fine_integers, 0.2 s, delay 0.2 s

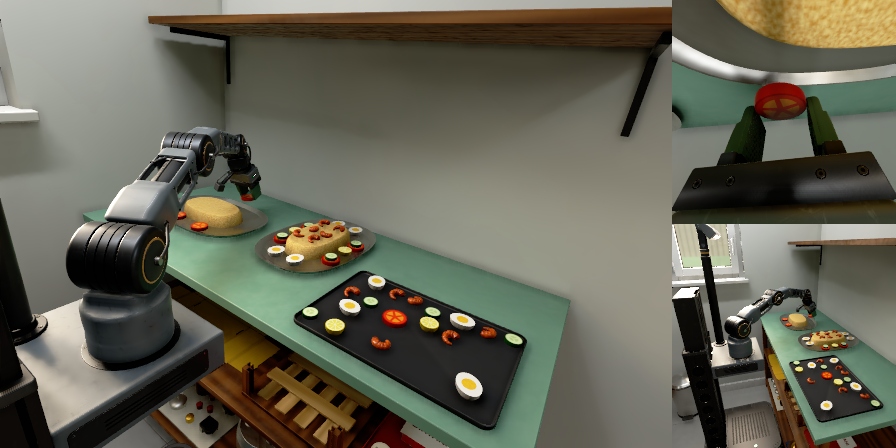R 667 349 86, 41 5 -91, -12 99 0, 46. Base. Camera -196 -584 495, 78 51 -38, 57 -82 8
66710,34936,8558,-1620,27100,303,4636,0,0,0

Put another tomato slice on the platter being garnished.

67034,36237,7107,-1834,26997,370,4546,-1,0,-1
